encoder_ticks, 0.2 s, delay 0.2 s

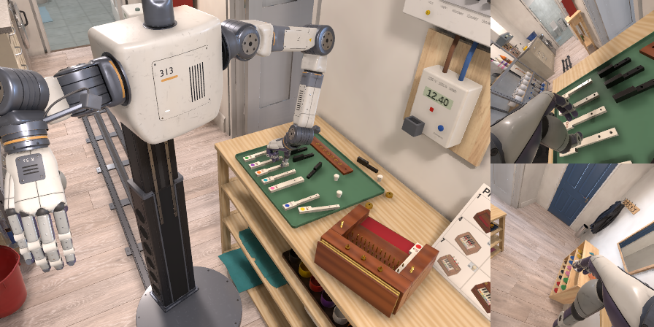R joints 116 95 -83 132 -101 94 -127, 390 -410 577, 0 0 -100, 94 -34 0, 96, tips 15 -12 123, 21 106 124, 4 106 125, -13 107 122, -28 104 102. L joints 5 80 -82 104 69 -57 -153, 37 465 69, -4 -1 -100, 100 -8 -4, 28, tips 15 -25 125, 24 -69 126, 6 -68 126, -10 -41 66, -21 -39 60. Torso joints 912. Base. Camera 907 -490 1056, -59 52 -61, 66 75 0
3365,3129,1099,3549,902,3122,603,96,15,-12,123,21,106,124,4,106,125,-13,107,122,-28,104,102,2102,2955,1117,3229,2831,1394,303,28,15,-25,125,24,-69,126,6,-68,126,-10,-41,66,-21,-39,60,912,0,0,2048

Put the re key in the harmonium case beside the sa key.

3365,3128,1099,3549,902,3123,603,96,15,-12,123,21,106,124,4,106,125,-13,107,122,-28,104,102,2075,2930,1076,3238,2693,1396,332,28,15,-25,125,24,-68,126,6,-68,126,-10,-40,66,-21,-39,60,912,0,0,2048
